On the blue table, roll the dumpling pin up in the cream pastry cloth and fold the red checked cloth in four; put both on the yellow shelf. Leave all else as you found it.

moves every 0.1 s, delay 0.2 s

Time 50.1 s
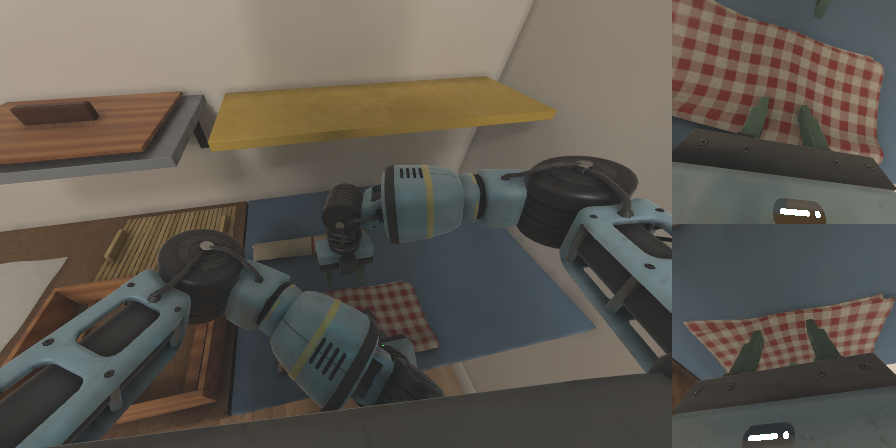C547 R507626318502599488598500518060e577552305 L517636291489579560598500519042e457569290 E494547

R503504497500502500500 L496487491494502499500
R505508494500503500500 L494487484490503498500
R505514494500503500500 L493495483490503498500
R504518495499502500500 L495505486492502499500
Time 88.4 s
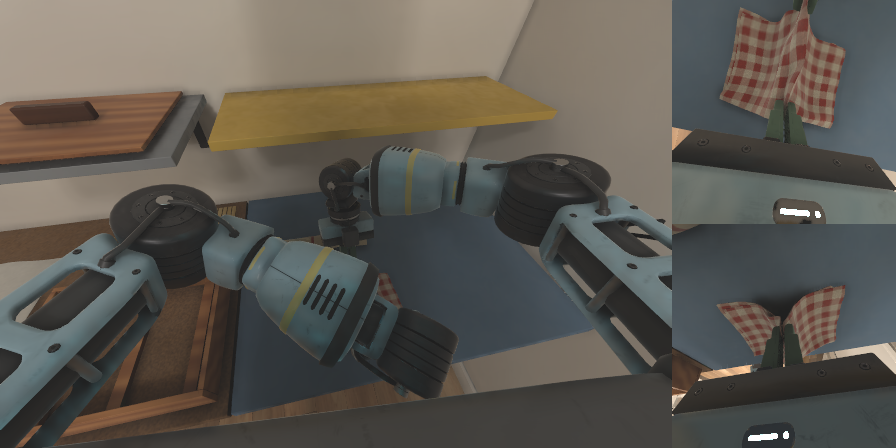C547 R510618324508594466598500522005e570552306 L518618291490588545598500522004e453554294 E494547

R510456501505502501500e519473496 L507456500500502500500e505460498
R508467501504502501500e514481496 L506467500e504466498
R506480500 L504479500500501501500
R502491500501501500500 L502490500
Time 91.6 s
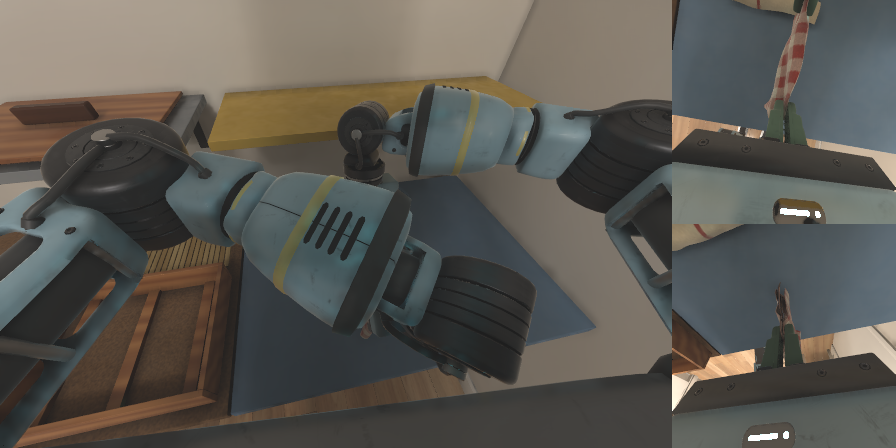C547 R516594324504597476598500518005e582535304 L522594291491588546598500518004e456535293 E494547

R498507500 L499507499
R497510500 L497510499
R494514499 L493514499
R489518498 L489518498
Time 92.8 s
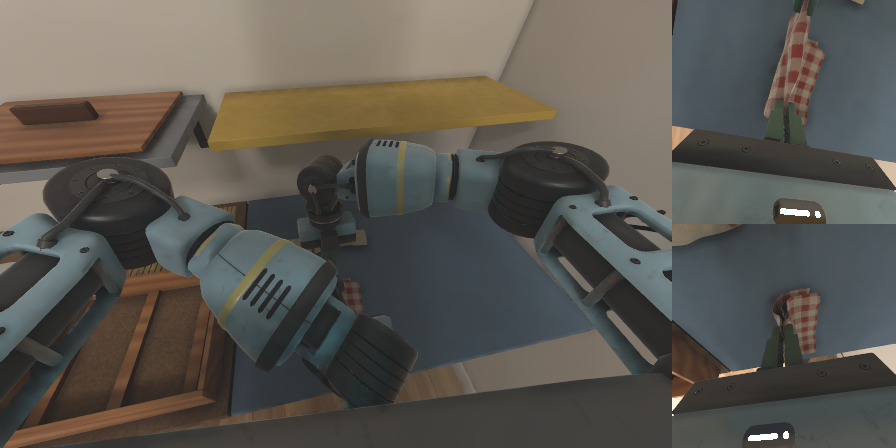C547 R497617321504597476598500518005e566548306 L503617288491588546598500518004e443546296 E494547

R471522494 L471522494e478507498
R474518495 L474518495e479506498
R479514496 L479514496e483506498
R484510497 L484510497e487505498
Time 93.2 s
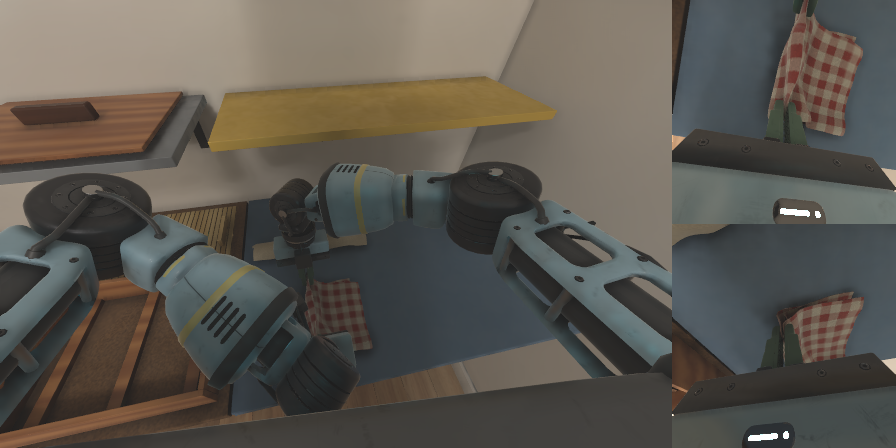C547 R484628318504597477598500518005e552554305 L490628286491588546598500518004e433551295 E494547

R490506498 L490506498e491502499
R495503499 L495503498
R498501499 L498502499
R499500500
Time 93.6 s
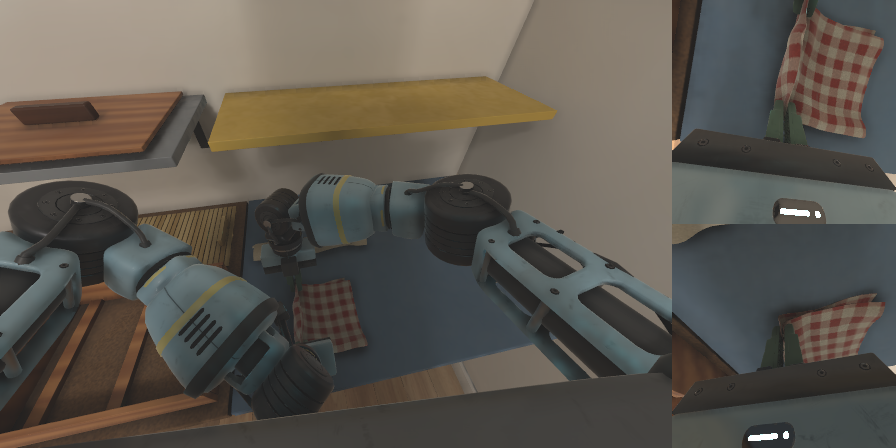C547 R478631317504597477598500518005e544557303 L484631285491588546598500518004e427553295 E494547

hold
hold
R503495501500501500500 L501494501
R506487501 L503487501500501500500
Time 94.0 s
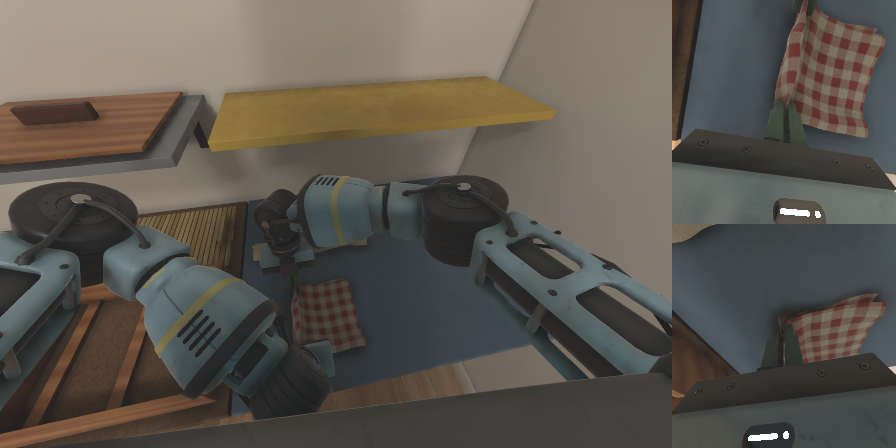C547 R477632317504597477598500518005e544558303 L483632284491588546598500518004e426553294 E494547

R509476502499502500500 L507476501500503500500
R512467502499504500500 L509467501499504500500e502476501
R517459504499506500500 L510459502499505500500e499468501
R519454505499508500500 L510454504499508500500e496465498
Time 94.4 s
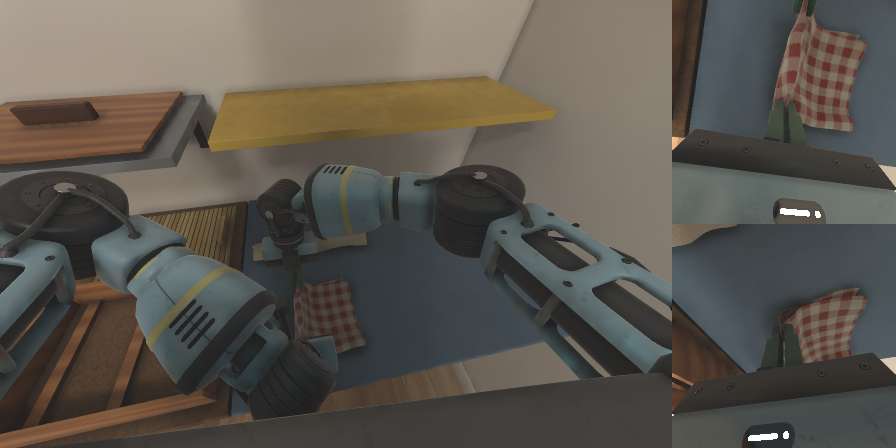C547 R480624318503597476599500516005e547554304 L485624285493588546599500515004e427550295 E494547

R521453505499511499500 L508453505499511500500e489464495
R521453506499514499500 L505453506499514500500e482464492
R521454506499517500500 L502454507499516500500e475467489
R521456506499519500500 L500456509499518500500e469472486
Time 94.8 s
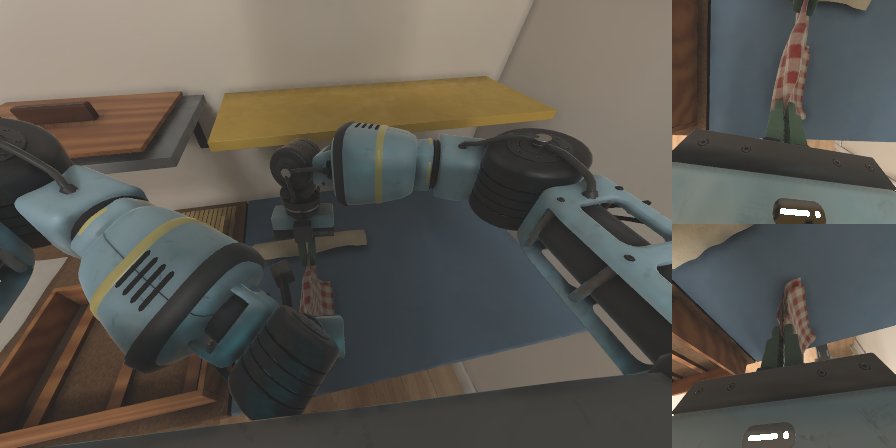C547 R488604320501597475600500502005e558544306 L489604287499589545600500502004e424535294 E494547

R520457507499520500500 L499458511499520500500e466475483
R519460507499520500500 L498460512499520500500e466479482
R518461507499520501500 L496461514499520501500
R517463507499520501500 L495463515500521501500
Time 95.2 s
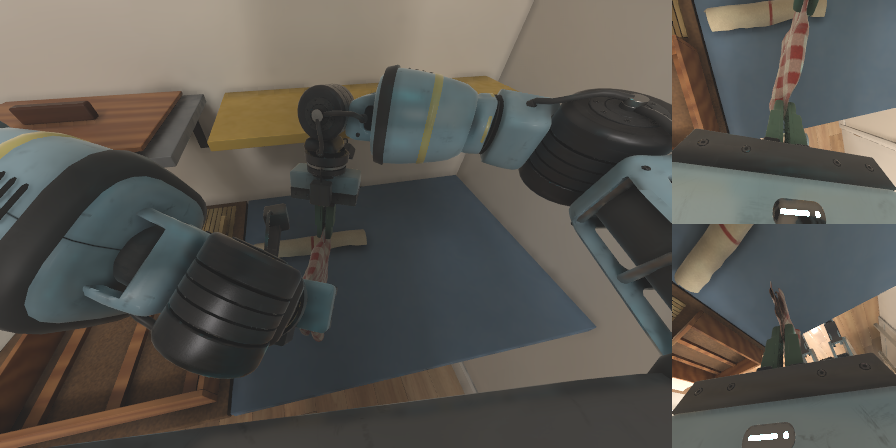C547 R497585322493597475596500474005e570533305 L489585291511590543597500474004e412522288 E494547

R516465506501520502500 L496464516501521502500
R515464506503520502490 L496463517502520503500
R515464505504520503500 L497463518504520503500
R514464506505519504500e522479488 L497464519505520503500e493498493
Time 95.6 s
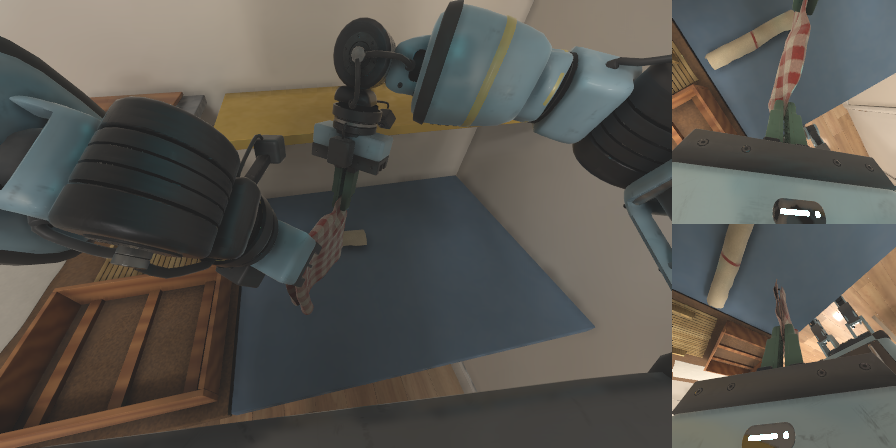C547 R505569325484596479584503446005e581526302 L487569298522590538584502446004e399517281 E494547

R512464507506519504500 L496465521506519504500e492492491
R510465508507518504500 L494465523507518505500
R506464509508517506500 L493464525509517506500
R504465512509517507500 L493465526510517507500
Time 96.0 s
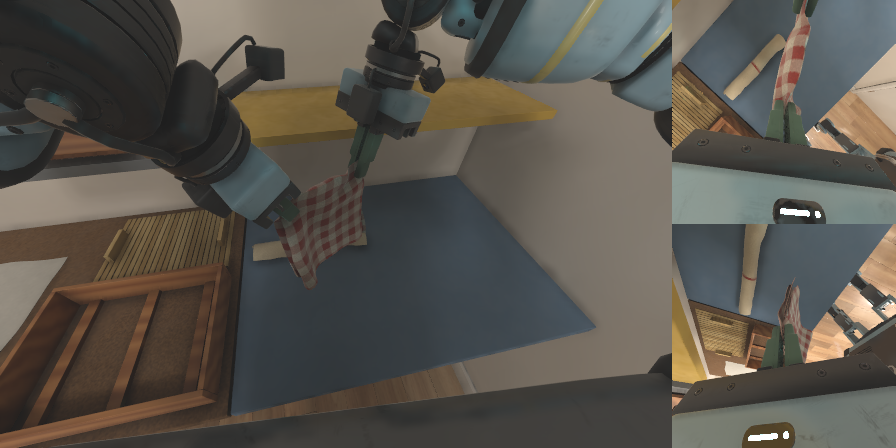C547 R510553327474596493565512425004e590516297 L485553306528588538565511425004e395514277 E494547

R502465514511516507500 L493465528511516508500
R500465515512515508500 L492465530511515508500
R499465516513513508500e507485489 L492466531512514508500
R498466519514512508500e505484489 L492466532514512508500
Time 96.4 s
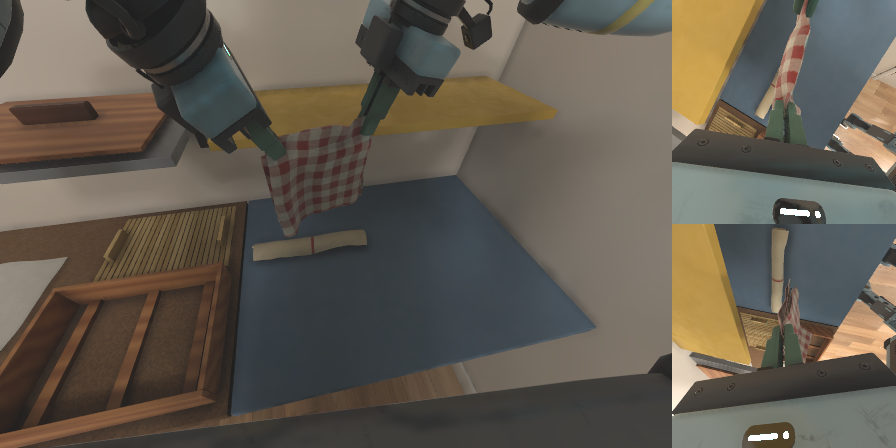C547 R512537332466593514543529414004e596510292 L482538318529585544543529415004e395511275 E494547

R497466521515510508500 L492467533516510509500
R496467524516508509500 L492468534517508509500
R495471529517506508500 L492472537517506508500
R493476535518505507500 L492476541517505507500e505495500
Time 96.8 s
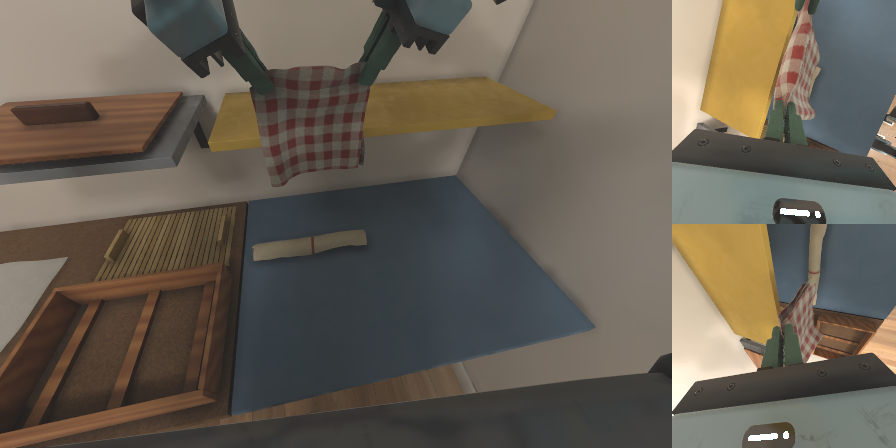C547 R511523341460583539524551417004e598504288 L479523333527578556523551417004e397508275 E494547

R491482542518503506500 L491482547518503506500
R490487548518502506500 L490487551518501504500
R489492552518501505500e487507510 L489493553518500503500
R489495554517500504500e484508511 L489495554518500503500
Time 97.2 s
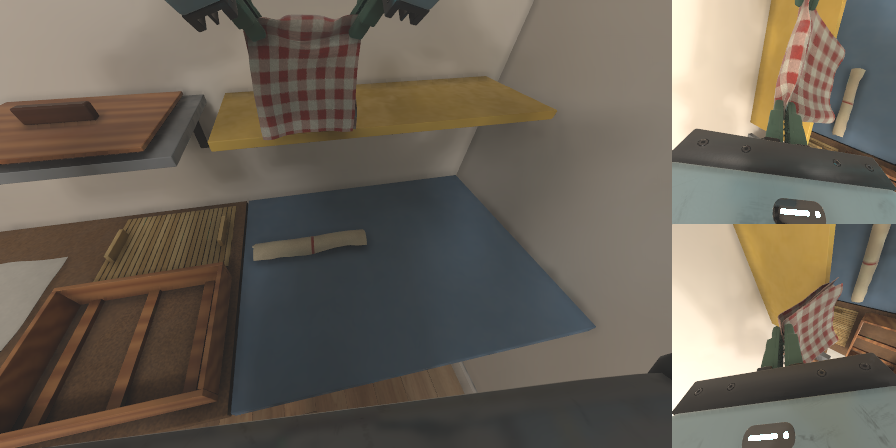C547 R508513358456566561513572432004e596504288 L476514351524564573513572432004e400506276 E494547

R488498554516499503500 L489498554516500503500
R489501553515500502500 L490500554514500503500
R490505553514500502500 L490504554513500502500
R489507553512500502500 L490507553512500502500
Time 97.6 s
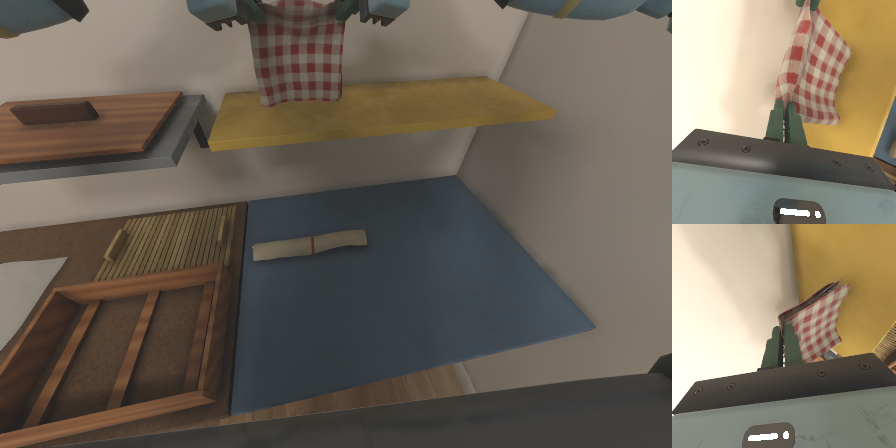C547 R505511378453549574509586449004e589507293 L472511372522548585509586449004e403511280 E494547

R490508549511500502500 L490508549511500501500
R491509543510500502500 L492509542510500501500
R494512532507500502500 L494512531508500501500
R496515520505500501500 L497515520505500500500
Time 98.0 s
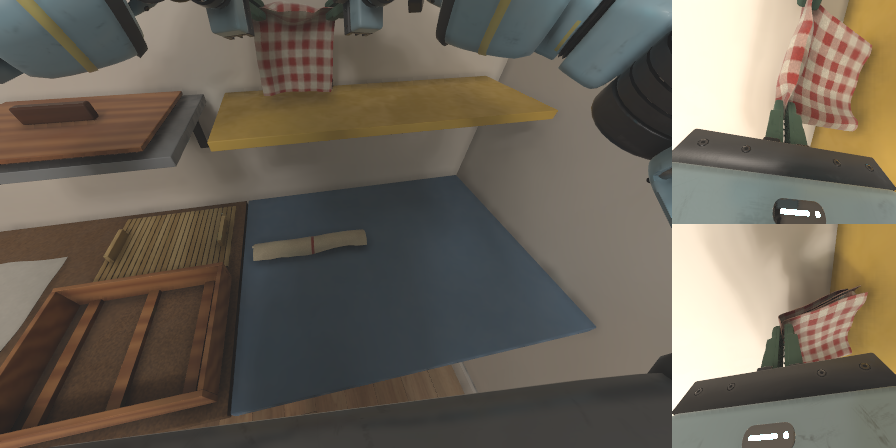C547 R500514402452532582506594467004e576515300 L467514396521532593506594467004e410518286 E494547

R498519505 L500519505e497508501
R501523492500500500500 L502523492500500500500
R504525481497500500500 L503526482498500500500
R505528474495500499500e529502497 L505528475495500499500
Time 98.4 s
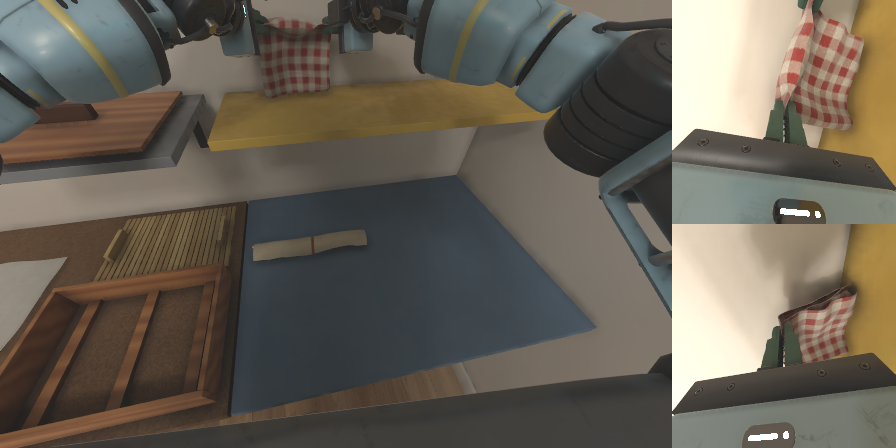C547 R499521409452527584505596472004e570522303 L466521403520526594505596472004e413523289 E494547

R506529470494499499500e529500496 L506528470493500498500
R507529467492499499500 L507529467492500498500
R507527465490500498500 L507527466491500498500
R507526465490500498500 L507526466490500498500
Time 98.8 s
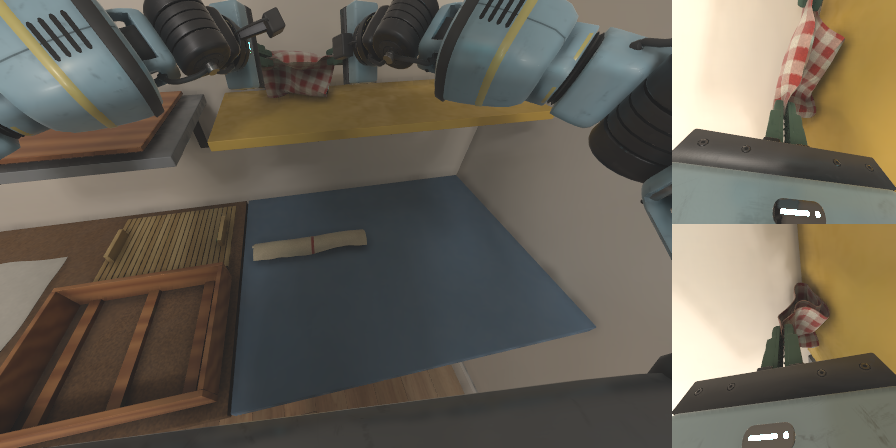C547 R501533398452533581506594466004e582523301 L468533391521533592507594465004e405526286 E494547

R506523467490500498500 L507523468489500498500
R506521470490500498500 L507521471490500498500
R504516475491500498500 L506517475491500499500
R503512481492500498500 L504513481493500499500
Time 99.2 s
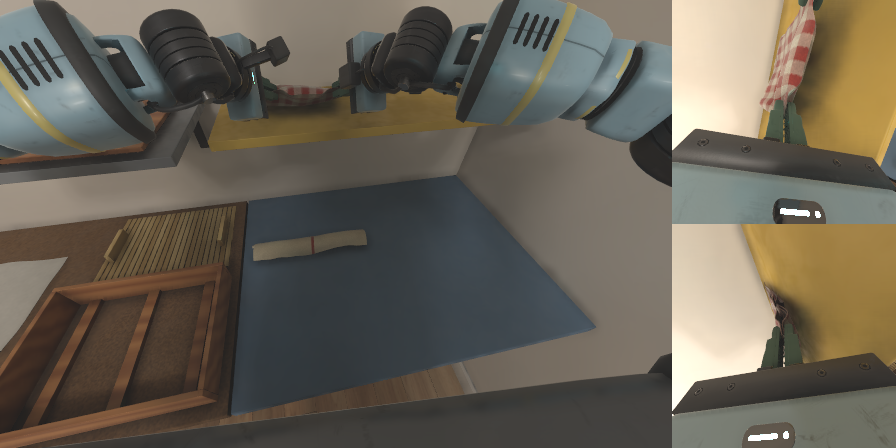C547 R504544383453546575509588452004e592524299 L471544377522545586509587452004e398528284 E494547

R501508488495500499500e504495497 L503507488495500499500
R500505493497500499500 L503505493
hold
L501501500499500500500
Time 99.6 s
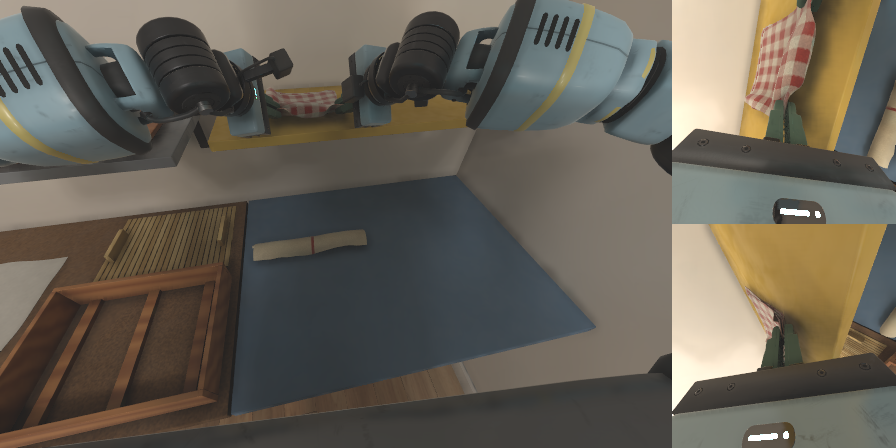C547 R505548375454553571510583445004e596523297 L472549369522553582511582444004e396529283 E494547

R500500500499500500500
L500500500
hold
R500500500500500500524 L500500500500500500524
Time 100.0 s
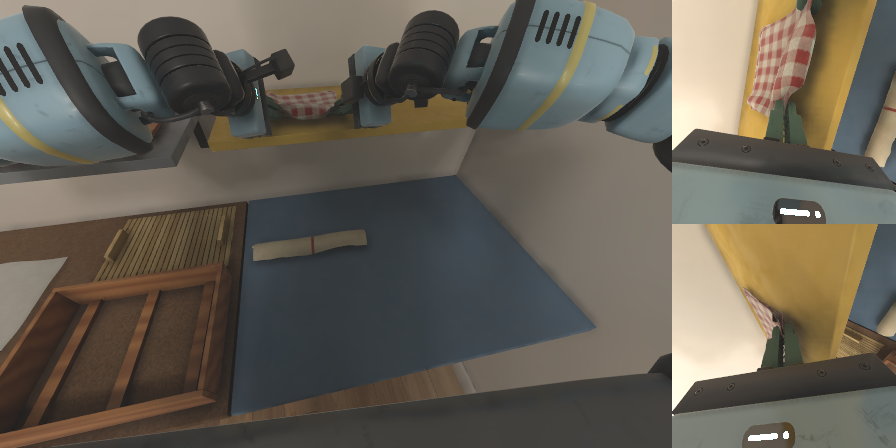C547 R505548375454554570510582444004e596522297 L473549369522553582511582444004e396529283 E494547

R500499502 L500498501
R500497503 L499496502
R500501500 L500498501e500496499
R501501498 L500499499e500496499
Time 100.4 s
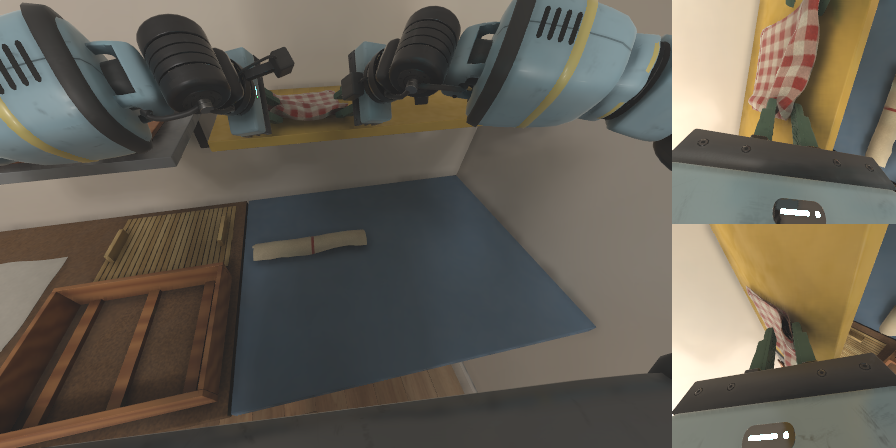C547 R505547376454554571510582444027e596522297 L473548369522553582511582444028e397529283 E494547

R501499495 L501496496
R502495491 L501493492
R502490486 L502489486
R503487482 L503487482
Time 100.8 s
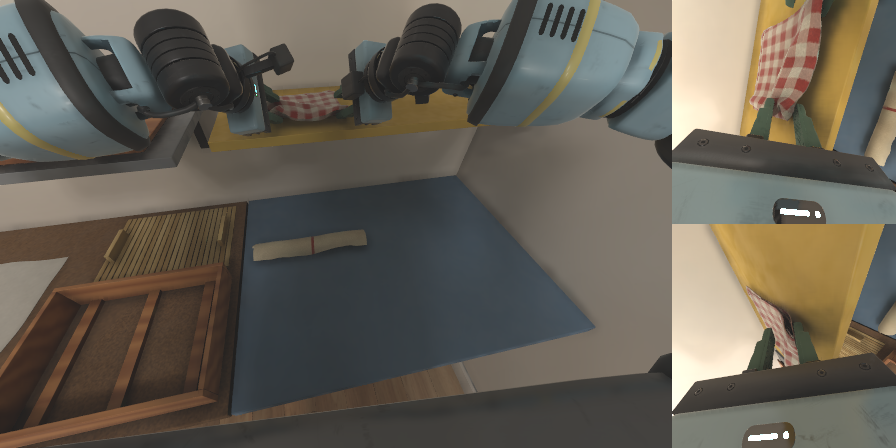C547 R505547374454554570510582443028e596522296 L473547368522553582511582444028e396527282 E494547

R504486479 L504486479
R504485479 L503487478
R503489483 L503489483
R502494489 L502493489
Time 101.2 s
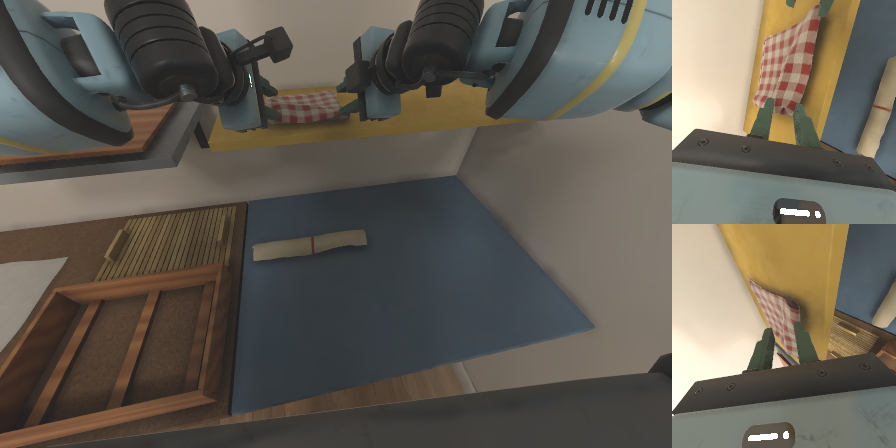C547 R506541367454554570510582444028e599519294 L474542361522553582511582444028e395525281 E494547

R500498495
R500499499 L500499499
hold
hold
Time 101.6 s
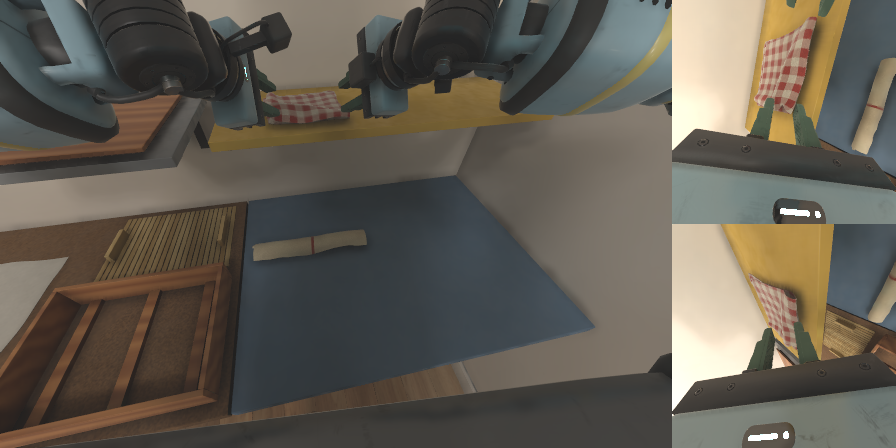C547 R507539362454554570510582444028e602517292 L475539356522553582511582444028e394523280 E494547

R501503492497501499540 L501500505499500500481
R501508483493501497540 L502499511497501499500
R502511474489502495536 L504499517495501499500
R503514468486502494500e499489496 L504499522494500499500
R503513467486502494500 L503501525494500499500
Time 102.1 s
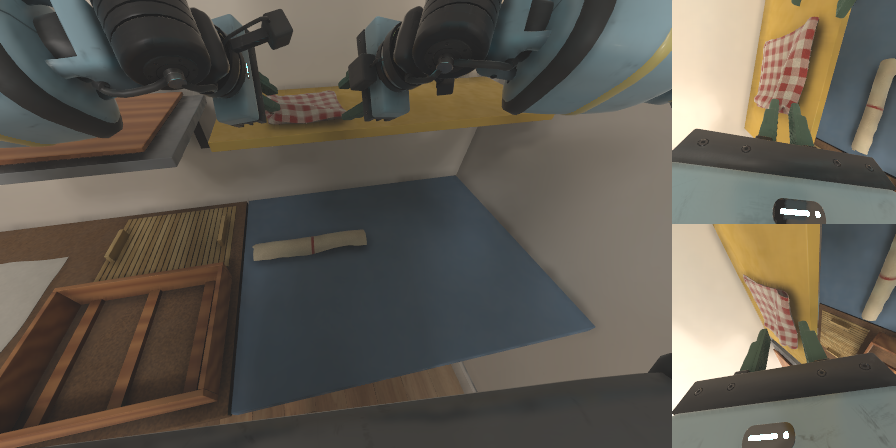C547 R507540360455557569511580441041e602517292 L475539358523554581511581443015e395523280 E494547

R503511472488502495500 L502505526495500499500
R501507484492501497500 L500515522497500499500e510506507
R500503494 L498524516e504509505
L497523509
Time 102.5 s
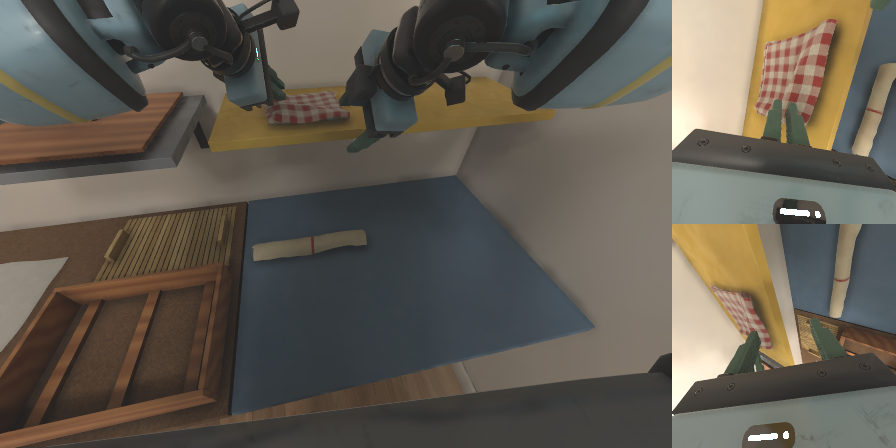C547 R508545347462573557515566426070e601513291 L476539368524561576512576436008e402523285 E494547

L499518503
L500510500
L500508500
hold
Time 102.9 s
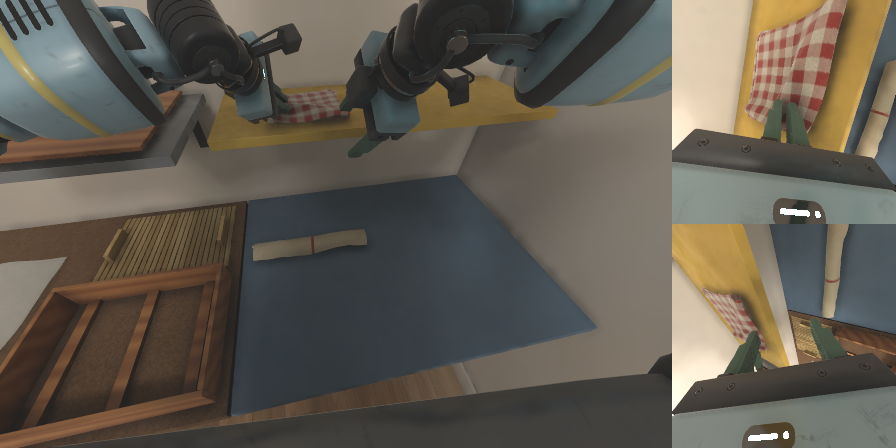C547 R508545343464576554516562423070e601512290 L476548373524562575512575434008e403526285 E494547

hold
hold
R500503499 L500500500
R500506498 L500494499
R501510497 L500486498
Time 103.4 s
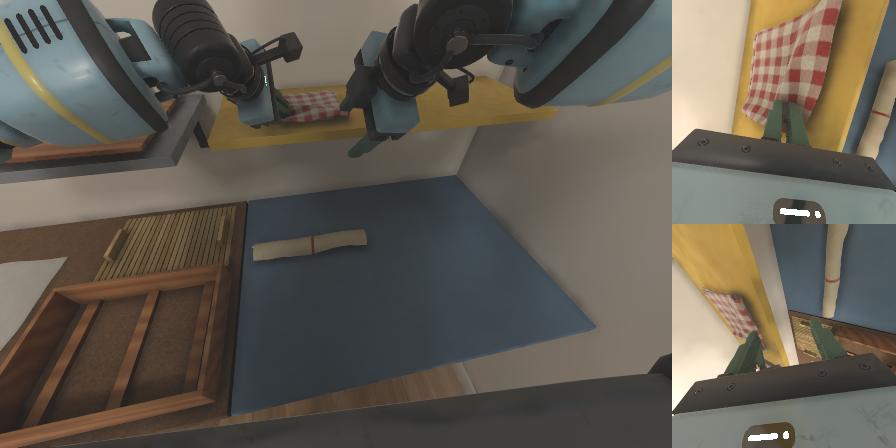C547 R508546344464576554516562423070e601512291 L476549373524561575512575435008e402527286 E494547

R501514495499500500500 L499478494499500500500
R499516493497501499500e500501501 L498478484
R498517493496501498500 L496482473498500500500
R495517492494501497500 L493487462497500499500
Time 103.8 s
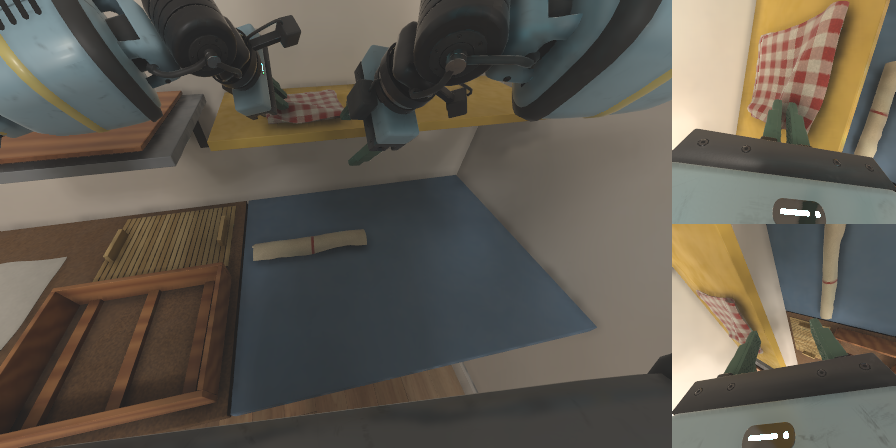C547 R508550342464576554515562423070e602514291 L476544372524562574512574434008e403524285 E494547

R494518492492501496500 L491491454496500499500
R494515493491502496500 L491492450496500499500
R494516493491502496500 L491492449496500500500e479489480
R493520493492501497500 L491494451495500500500
